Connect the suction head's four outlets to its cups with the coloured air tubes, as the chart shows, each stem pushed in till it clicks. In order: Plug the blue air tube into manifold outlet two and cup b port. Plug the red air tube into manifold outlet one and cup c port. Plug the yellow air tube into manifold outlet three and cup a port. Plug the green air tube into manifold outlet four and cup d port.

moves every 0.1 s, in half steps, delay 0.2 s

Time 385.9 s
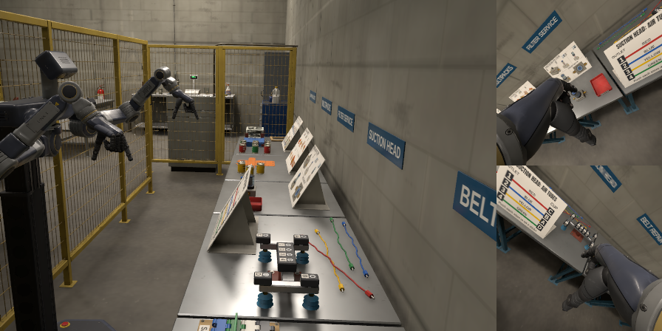C514 R392576585500600500600500502072t515488623i515606624m506544574r490540566l479539560e315576552 L424565772500600500400500498072t515512623i515394624m506456574r490460566l479461560e345565799

R496460500e500460500 L498460500e502460500
R498458500e500458500 L496458500e500460500
R498456500e502456500 L496456500e502458500
R496454500e502456500 L498454500e502456498
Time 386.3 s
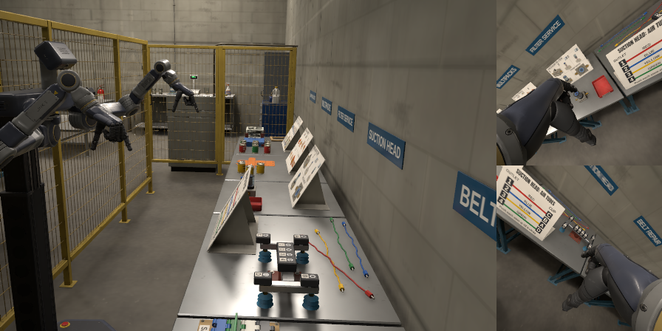C514 R391568585500600500600500502072t515488623i515606624m506544574r490540566l479539560e315567552 L425556772500600500400500498072t515512623i515394624m506456574r490460566l479461560e345556799

R496460500e502462500 L498462500e502462498
R498470500e502470500 L496470500e500470500
R498470500e502470500 L496468500e502470500
R498466502e500466500 L498466500e502466500
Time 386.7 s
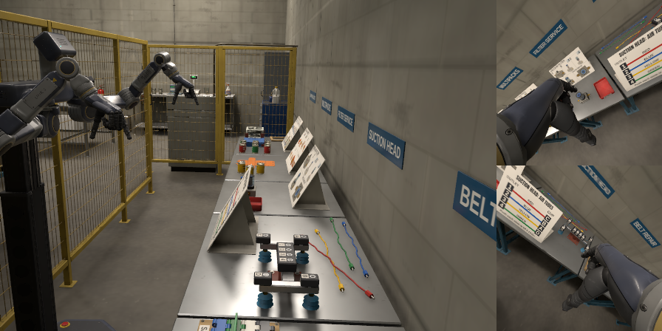C514 R391558585500600500600500502072t515488623i515606624m506544574r490540566l479539560e315558552 L424547772500600500400500498072t515512623i515394624m506456574r490460566l479461560e345547799

R498468502e498466500 L498468500e498466502
R496478500e498474500 L496476502e498474502
R496486500 L496486502e500486500
hold
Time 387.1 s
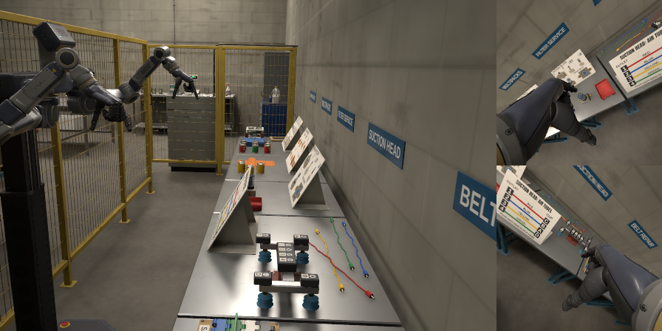C514 R392552585500600500600500502072t515488623i515606624m506544574r490540566l479539560e315551552 L424541772500600500400500498072t515512623i515394624m506456574r490460566l479461560e345540799

hold
L498498498
hold
hold
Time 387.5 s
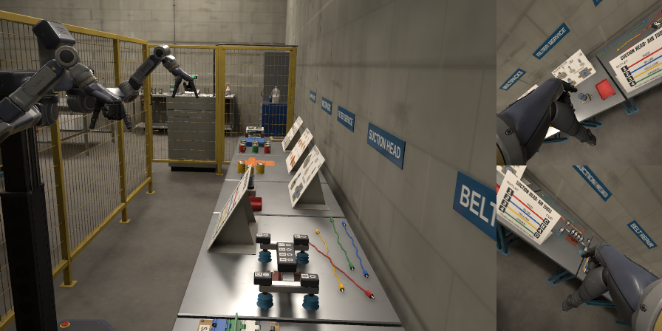C514 R392551585500600500600500502072t515488623i515606624m506544574r490540566l479539560e314549552 L424540772500600500400500498072t515512623i515394624m506456574r490460566l479461560e345538799

hold
Le518514492
Le530530487
hold
Le512510494
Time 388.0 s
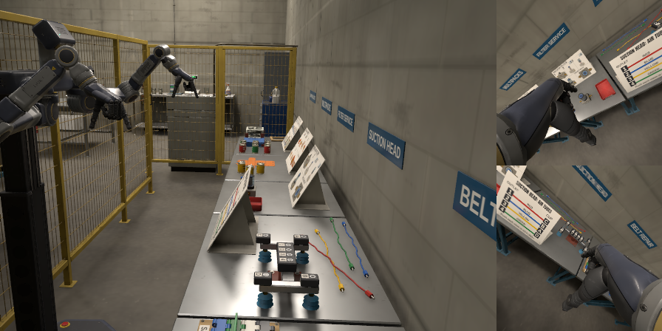C514 R391551585500600500600500502072t515488623i515606624m506544574r490540566l479539560e314549552 L424540772500600500400500498072t515512623i515394624m506456574r490460566l479461560e346539799

hold
hold
hold
hold
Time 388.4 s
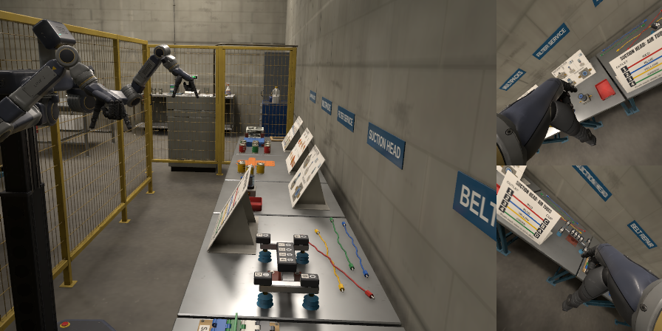C514 R392551585500600500600500502072t515488623i515606624m506544574r490540566l479539560e314549552 L425540772500600500400500498072t515512623i515394624m506456574r490460566l479461560e349543797

hold
B503499500
B508499500
B513498499
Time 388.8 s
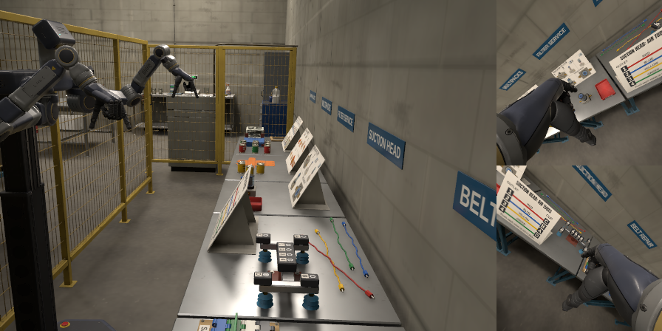C514 R391551585500600500600500502072t515488623i515606624m506544574r490540566l479539560e314549552 L424540772500600500400500498072t515512623i515394624m506456574r490460566l479461560e349543797

B517497499
B522496499
B527496498
B531495498
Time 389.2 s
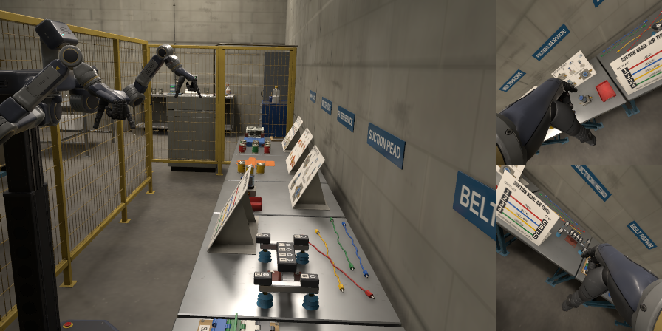C514 R396551584500600500600500502072t515488623i515606624m506544574r490540566l479539560e320549551 L429540771500600500400500498072t515512623i515394624m506456574r490460566l479461560e355543796

B534494498
B538494498
B541493497
B545492497
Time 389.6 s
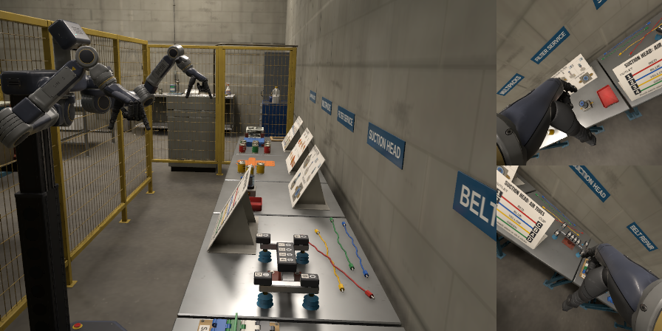C514 R409551582500600500600500502072t515488623i515606624m506544574r490540566l479539560e332549549 L444540769500600500400500498072t515512623i515394624m506456574r490460566l479461560e369543794

B548492497
B551492497
B553491497
B555491496
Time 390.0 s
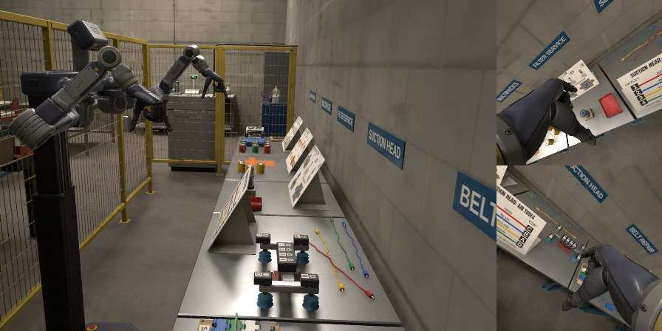C514 R428551578500600500600500501072t515488623i515606624m506544574r490540566l479539560e351549546 L464540764500600500400500499072t515512623i515394624m506456574r490460566l479461560e390543791

B556491496
B557491496
B558490497
B559490497
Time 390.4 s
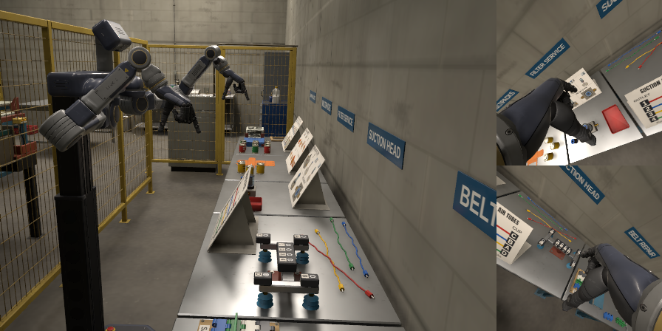C514 R452551573500600500600500499072t515488623i515606624m506544574r490540566l479539560e374549542 L490540759500600500400500500072t515512623i515394624m506456574r490460566l479461560e415543786

B559490496
B558490496
B557491497
B556491497
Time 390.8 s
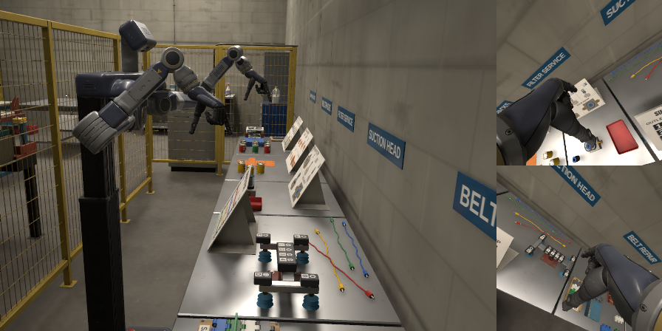C514 R477551567500600500600500498072t515488623i515606624m506544574r490540566l479539560e399549537 L517540753500600500400500501072t515512623i515394624m506456574r490460566l479461560e443543781

B555491496
L496498502 B553491496
B551491497
B548492497
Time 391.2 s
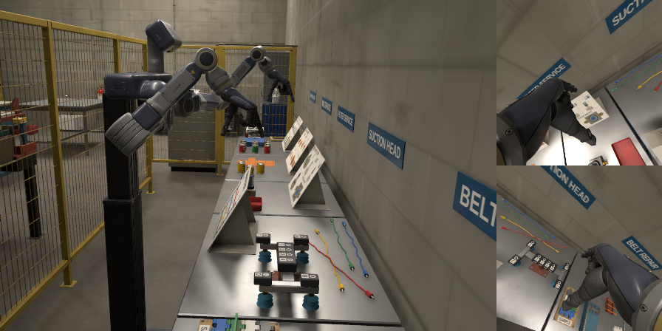C514 R501551562500600500600500497072t515488623i515606624m506544574r490540566l479539560e422549533 L543540747500600500400500503072t515512623i515394624m506456574r490460566l479461560e469543776

B545493497
B541493497
B538494498
B535494498
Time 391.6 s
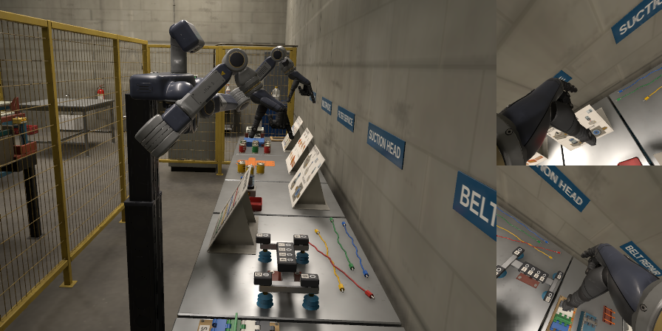C514 R522551557500600500600500496072t515488623i515606624m506544574r490540566l479539560e442549528 L566540741500600500400500504072t515512623i515394624m506456574r490460566l479461560e492543771

B531495498
B526496499
B522497499
B517497499
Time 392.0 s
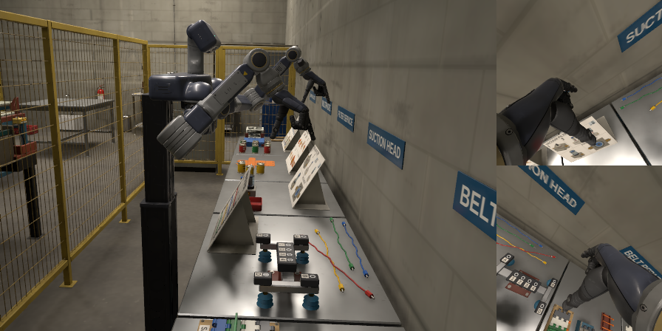C514 R537551553500600500600500496072t515488623i515606624m506544574r490540566l479539560e457549525 L582540737500600500400500504072t515512623i515394624m506456574r490460566l479461560e508543768

B513498499
B508499499
hold
hold
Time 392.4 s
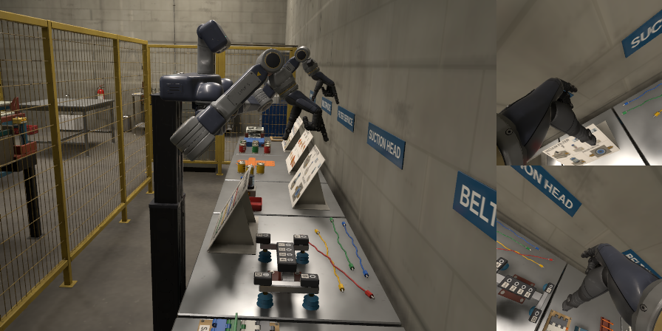C514 R544551551500600500600500495072t515488623i515606624m506544574r490540566l479539560e465549523 L590540735500600500400500504072t515512623i515394624m506456574r490460566l479461560e516543766

hold
R513524511494498500500t500507502i500493502 L502526492508500500500t500493502i500507502
R535552522486496503500t500512502i500489502 L511558481518502501500t500488502i500511502
R547574528482496503500t500511501i500488501 L515582475522504503500t500489501i500512501
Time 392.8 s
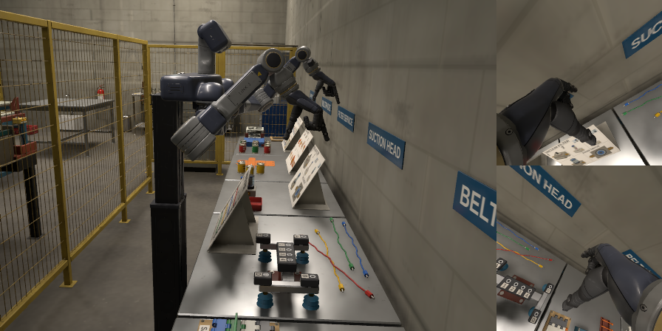C514 R544551551500600500600500495072t515488623i515606624m506544574r490540566l479539560e465549523 L590539735500600500400500505072t515512623i515394624m506456574r490460566l479461560e517543766

R547586530480496503500t500510499i500489495e532518500 L513598473522504503500t500490499i500511495e500540500
R544592532480494501500t500508494i500490490e534518502 L507604476522506501500t500492494i500510490e496544498
R540590532480494501500t500510488i501488483e540520504 L503602478524506499500t500490488i501512483e498546496
R540590532480494501500t501511484i501489487e548522508 L501602478522508499500t501489484i501511487e500546494
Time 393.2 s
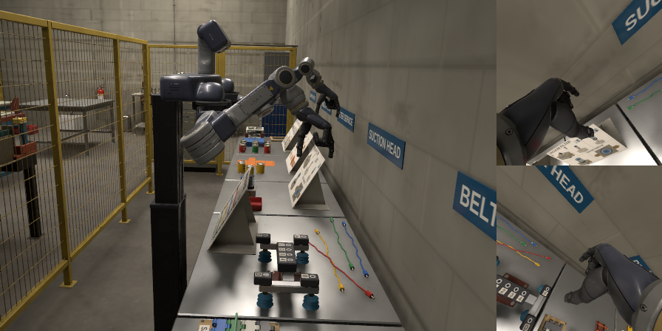C514 R554566556497599488600503498051t515501625i515590625m506544574r490540566l479539560e472552523 L593557731498599515400497507051t515499625i515410625m506456574r490460566l479461560e518550765

R542592532480492499500t501510487i501490493e553524510 L505604478522508499500t501490487i501510493e498546492
R546594532480492499500t501510494i500498499e557526513 L507606478522508499500t501490494i500502499e502542490
R547594530480494499500t500507497i501496498m500500499r500500499l500500499e561528517 L509604476520510499500t500493497i501504498m500500499r500500499l500500499e501542488
R545592530480494499500t500503499i500497500m501500500r500499500l501500500e563530523 L509604478520510497500t500497499i500503500m500501500r500499500e503542484
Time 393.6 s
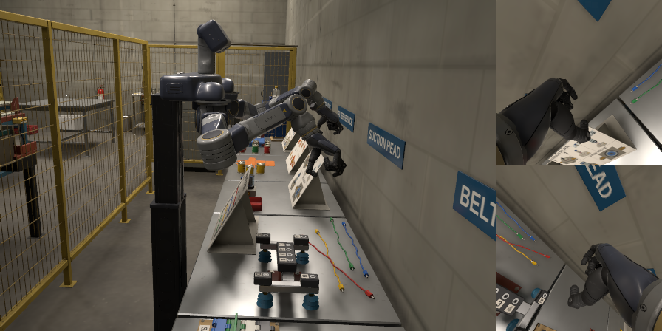C514 R563587562497596473600504503029t517516609i517575608m506544574r490540566l479539560e482557525 L595580727500594533401496512029t517484609i516425608m506456574r490460566l479461560e518560764

R545592530480492499500t500502499r500499500l500500501e563530527 L509604480520510497500t500498499e503540482
R546592532480492499500t500501500r500500501l500500501e566532533 L509602480520510497500t500499500m500500501e505538480
R546592532480494499500t500502500i500499500r500501500e564536539 L511602479520512497500t500498500i500501500e509538476
R545592530480494499500t500505499i501493498m500500499r500501499l500500499e562536543 L513602479518512495500t500495499i501507498m500500499r500500499e509538474
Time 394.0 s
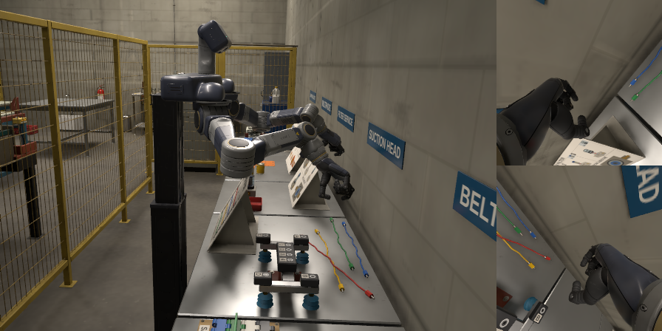C514 R575608568499591458600505508020t517522606i517571608m507544574r490540566l479539560e496563529 L598604722504588547402494518020t517478606i517429608m506457574r490460566l479461559e518569761

R547592530480492499500t501512496i502486494m500500497r500500497l501500497e560536549 L515602479518512495500t501488496i502514494m500500497r500500497l500500498e511538469
R547592530482492499500t500499500i500502500m499500500r499500500l501500500e559538553 L517600481516510495500t500501500i500498500m499500500r500501500l500500501e514536465
R549592530482494499500r500500501l500500501e555538559 L519598481516510495500m500500501l500500501e516534461
R549590528482494497500t500494502e553538568 L521596481516512497500t500506502e518534457
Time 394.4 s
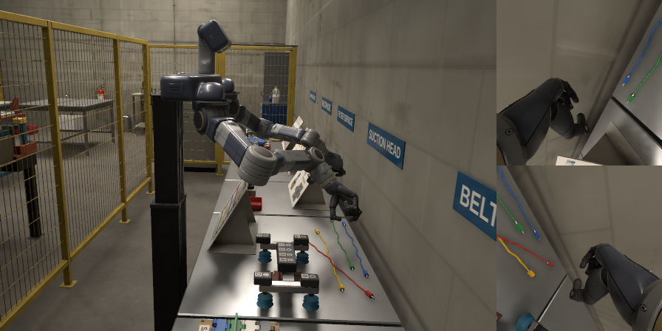C514 R585628575501583444599507512010t517528605i518563605m507544573r490540565l479539559e510571539 L602626718510580559404493526010t517472605i518437605m506457573r490459565l479461559e520577755

R549590528482494497500m500500501e550536574 L525596483516512497500e520532451
R549590528482494497500e546538582 L527594483514510495500e521530445
R549590528482492497500e540538590 L529590483512510495500e523528439
R545584524484494497500e534534594 L531582485512510495500e523524437
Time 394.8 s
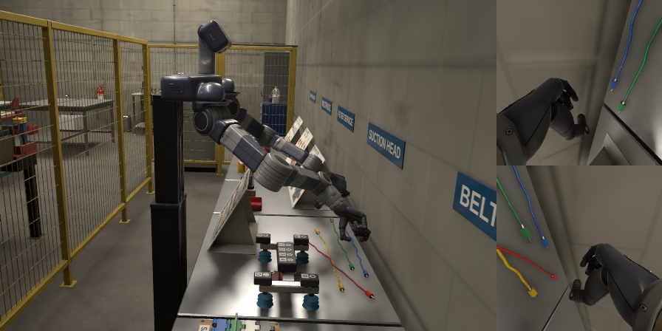C514 R597648581504574433598509516017t517524606i517570607m506544574r490540566l478539560e522579554 L607648714517572568406492533017t517476606i517430607m506457574r490460566l478461560e524585745

R539572520488496497500e526530593 L529570489510508496500e521520435
R527556513490496498500 L522554491506506498500
R514540507494496498500 L512536495504504498500
R506520502498498498500 L504516498502502498500
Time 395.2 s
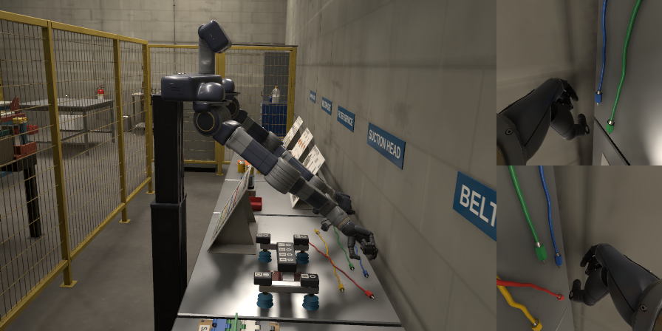C514 R608666587509565425598510519018t517524606i517570607m506544574r490540566l478539560e529586574 L615667711524564573408490539017t517476606i517430607m506457574r490460566l478461560e529590731

hold
hold
hold
hold
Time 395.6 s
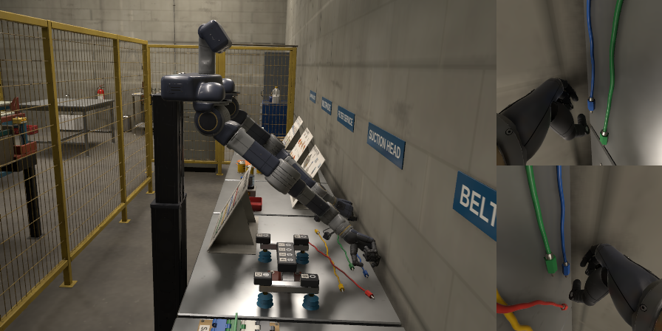C514 R610672587510562423597510521018t517524606i517570607m506544574r490540566l478539560e530589581 L617672710526563574409490540017t517476606i517430607m506457574r490460566l478461560e530592726

hold
hold
R496496498 L498496500
hold
R496498500
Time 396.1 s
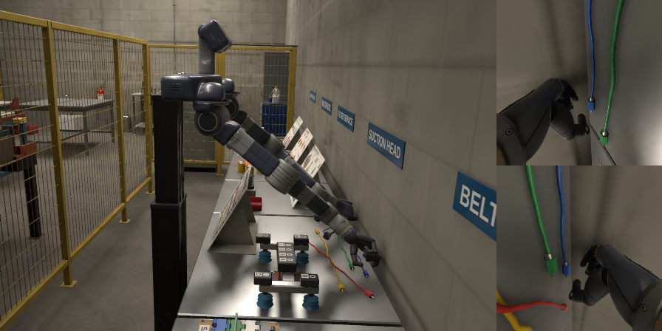C514 R610672587510563423597510521018t517524606i517570607m506544574r490540566l478539560e530589581 L617672710526563573409490540017t517476606i517430607m506457574r490460566l478461560e530592726

hold
hold
R496504500 L496504500500494500500
R494512502 L494512498500490500500
R494516504 L492518496500490500500
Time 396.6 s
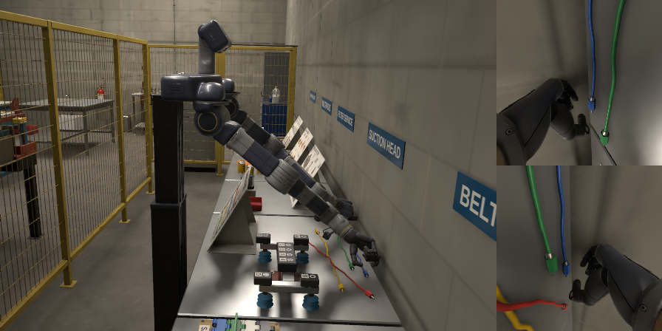C514 R610672587510563423597510521018t517524606i517570607m506544574r490540566l478539560e530589581 L617672710525563574409490540017t517476606i517430607m506457574r490460566l478461560e530592726

R496518502 L494520496500490500500
R496520502 L496520498
R496522502 L496520498500496500500
R496518502 L496516500
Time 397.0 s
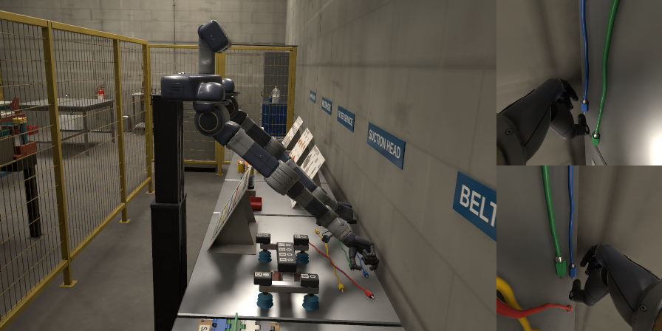C514 R609676588510563423597510521018t517524606i517570607m506544574r490540566l478539560e529591584 L616676710519563575406490532017t517476606i517430607m506457574r490460566l478461560e531594720

R496512500 L496512500
L496506500
hold
R498500500i500500501 Li500500501
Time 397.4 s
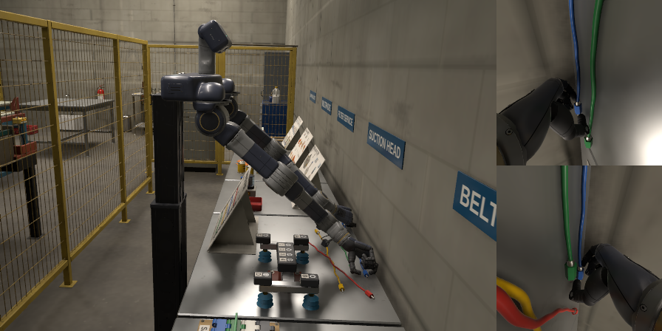C514 R609680588510563423597510521018t517524606i517570607m506544574r490540566l478539560e529593588 L616680710518563576405490531017t517476606i517430607m506457574r490460566l478461560e531595716

hold
Ri500500501 Li500501501
Rt500504500i500496500 Lt500496500i500504500
Rt500505500i500495500 Lt500495500i500505500
Li500505500
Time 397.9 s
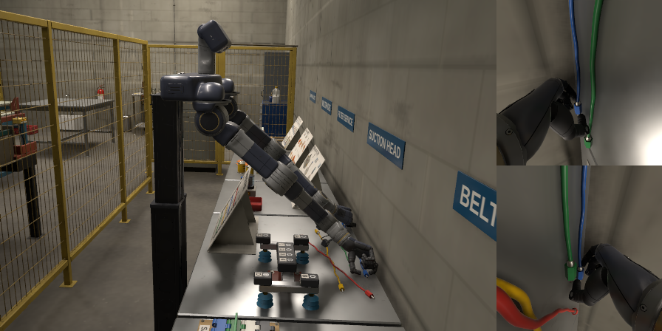C514 R609680588510563423597510521017t517524606i517570607m506544574r490540566l478539560e529593589 L615680710519563575405491531017t517476606i517430608m506457574r490460566l478461560e531595716

R496500498i500495500 Li500505500
Rt500501500 Li500505500
Rt500501500i500495500 Lt500499500i500505500
Rt500503500i500495500 Lt500498500i500505500
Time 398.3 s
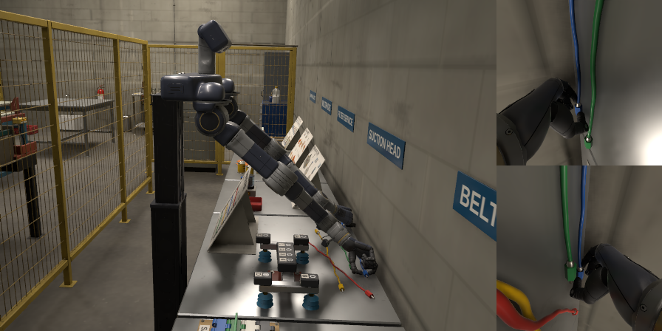C514 R609680588510563423597509521010t517529606i517565607m506543574r490540566l478539560e529593589 L616680710519563575406491531010t517471606i517435608m506457574r490460566l478461560e531595716

Rt500503500 Lt500497500i500505500
Rt501502499i501497499 Lt501497499i501504498
Rt501511494i502489494m500500497r500500498l500501498 Lt501488494i502511493m500500498r500499498l501499498
Rt503519489i504482488r500500497l501500497 Lt503480489i504518488m500500497r500500497
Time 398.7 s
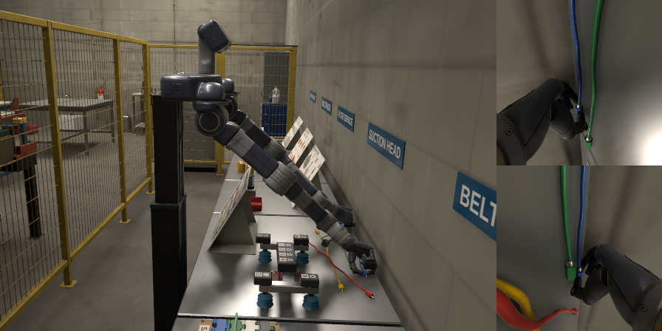C514 R609680588510563423597509521007t517531607i518561608m506543574r490540566l478539560e529593589 L616680709519563575406491531007t517470607i518439608m506457574r490460566l478461560e531595716

Rt503521488i504482488m500500497r500500497l501501497 Lt503480489m500500497r500500497l501500497
R496498500t503522487i504480488m500500497r500500497l501501497 L498498500t503480488m500500497r500500497l501500498
R498490502m500500497r500500497 L498488500t503479487i504517490m500500497r500500497l500500498
R498478502t502522486m500500497r500500497l500500498 L498478498t502479486m500500497r500500497l500500498
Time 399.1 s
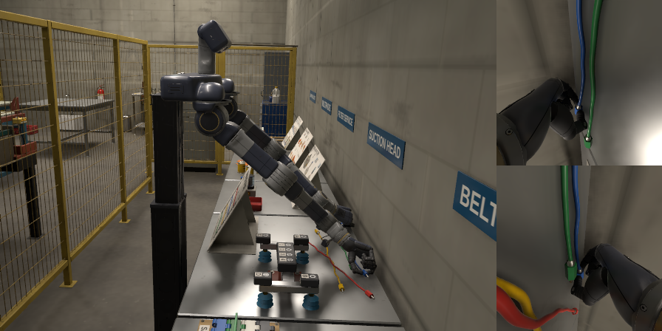C514 R609680588510563423597510521004t518533606i518559606m506544571r490540563l479539557e529593589 L615680710518563575405490531004t518468606i519441606m506457571r490460563l479460557e531595716

R498466500t501519488i503484490m500500497r500500497l500500498 L498466498t501483488i503514492m500500497r500500497l500500498
R498462500t500515491i502487493m500500497l500500498 L496462498t499488491i502510495m500500497r500499497l500499498
R498464500t500510493i501491495m500500497r500501497l500501498 L496464498t499492494i501506497m500500497r500499497l500499498
R496470500m500500497l500501498e508484490 L498470498m500500497l500499498e509486514
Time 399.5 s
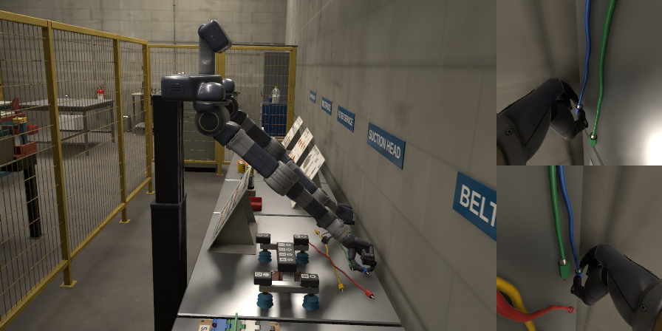C514 R609676589510563423597510521003t519533607i519559607m506544567r490540560l479540554e529591584 L615676709518563575406490531003t519467607i518441606m507457567r490460560l479460554e531594719

R496482500 L498482500i501507497m500499498r500499498l500499498
Rm500501498r499501499l500501499
Lt500489494i502510497m500499499r499499499l500499499
R498498500
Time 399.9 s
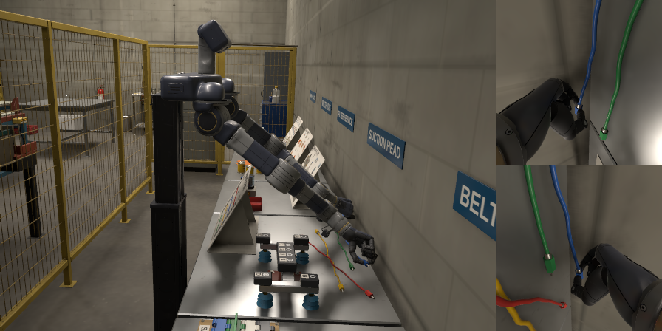C514 R609670589510563423597510521003t518533607i518559607m506544564r491541557l478541551e530588580 L615670709519563575406490531003t519467606i518441607m507456564r490459557l478459552e531592723

R496496498502502500500i502491496r500501499 L496494496500502500500
R487480489512502501500 L485478475490512502500r500498500
R477464475524502505500 L472460451480522507500
R466458462530502507500t500512493i501490495r500501500 L459454430475530513500t501488493i501511494r500499500
